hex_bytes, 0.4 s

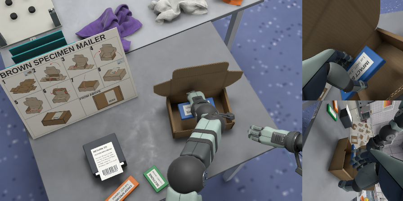R 335 1150 369, -14 89 44, -96 -22 15, 46, tips 13 10 105, 18 68 105, 3 69 105, -10 69 102. L 142 1190 487, 0 100 0, 18 0 -98, 53, tips 13 -7 105, 18 -72 105, 4 -72 105, -11 -72 102. Base. Camera 1287, -2 92 40, 100 2 0

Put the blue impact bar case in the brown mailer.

8008008008008008006DA8008008008008008008008008008008008008A37CFB8B800800800875800800800800800800800800800800800800800800800
